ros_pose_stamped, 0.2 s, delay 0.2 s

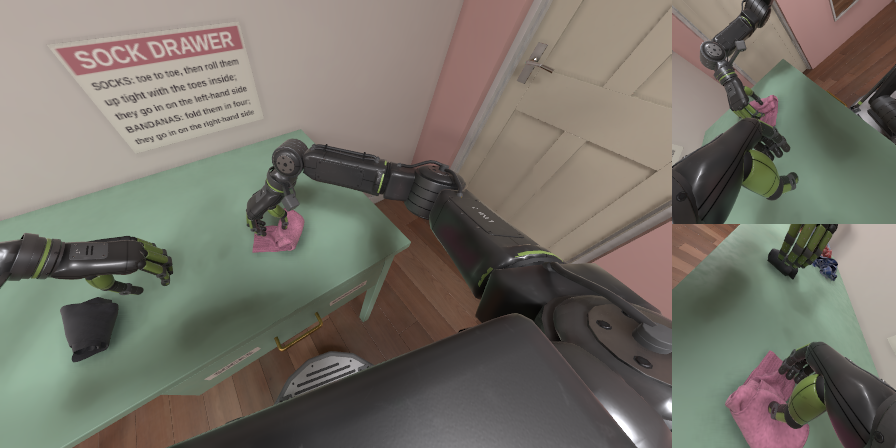R 494 30 231, -1 -10 -99, 9 99 -10, 42, tips 15 17 124, 21 73 125, 4 73 125, -13 74 122, -28 76 109. L 378 274 296, 1 0 -100, -19 98 -1, 31, tips 15 -24 124, 21 -70 125, 4 -70 125, -12 -70 122, -28 -73 109. Base. Head -18 52. Camera 94 -21 722, 58 -19 -79, -31 -95 0
right_pose: {position: {x: 0.4942, y: 0.0298, z: 0.2310}, orientation: {x: -0.048, y: -0.998, z: 0.050, w: 0.001}}
right_gripper: {position: 0.0415}
right_thumb: {thumb_x: 0.0146, thumb_y: 0.0166, thumb_z: 0.1240}
right_index: {index_x: 0.0213, index_y: 0.0733, index_z: 0.1252}
right_middle: {middle_x: 0.0040, middle_y: 0.0730, middle_z: 0.1255}
right_ring: {ring_x: -0.0128, ring_y: 0.0736, ring_z: 0.1217}
right_little: {little_x: -0.0275, little_y: 0.0755, little_z: 0.1094}
left_pose: {position: {x: 0.3777, y: 0.2743, z: 0.2964}, orientation: {x: -0.098, y: 0.995, z: -0.003, w: 0.005}}
left_gripper: {position: 0.0314}
left_thumb: {thumb_x: 0.0150, thumb_y: -0.0235, thumb_z: 0.1243}
left_index: {index_x: 0.0212, index_y: -0.0702, index_z: 0.1255}
left_middle: {middle_x: 0.0041, middle_y: -0.0696, middle_z: 0.1253}
left_ring: {ring_x: -0.0124, ring_y: -0.0702, ring_z: 0.1217}
left_little: {little_x: -0.0278, little_y: -0.0725, little_z: 0.1094}
base: {forward: 0.0000, left: 0.0000, turn_left: 0.000}
head: {pan: -0.313, tilt: 0.909}

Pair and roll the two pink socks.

right_pose: {position: {x: 0.4947, y: 0.0306, z: 0.2594}, orientation: {x: -0.048, y: -0.998, z: 0.050, w: 0.002}}
right_gripper: {position: 0.0440}
right_thumb: {thumb_x: 0.0146, thumb_y: 0.0176, thumb_z: 0.1240}
right_index: {index_x: 0.0213, index_y: 0.0761, index_z: 0.1252}
right_middle: {middle_x: 0.0040, middle_y: 0.0768, middle_z: 0.1255}
right_ring: {ring_x: -0.0128, ring_y: 0.0767, ring_z: 0.1217}
right_little: {little_x: -0.0275, little_y: 0.0794, little_z: 0.1094}
left_pose: {position: {x: 0.3777, y: 0.2746, z: 0.2961}, orientation: {x: -0.098, y: 0.995, z: -0.002, w: 0.005}}
left_gripper: {position: 0.0315}
left_thumb: {thumb_x: 0.0152, thumb_y: -0.0234, thumb_z: 0.1243}
left_index: {index_x: 0.0212, index_y: -0.0703, index_z: 0.1255}
left_middle: {middle_x: 0.0041, middle_y: -0.0696, middle_z: 0.1254}
left_little: {little_x: -0.0277, little_y: -0.0727, little_z: 0.1094}
base: {forward: 0.0000, left: 0.0001, turn_left: 0.000}
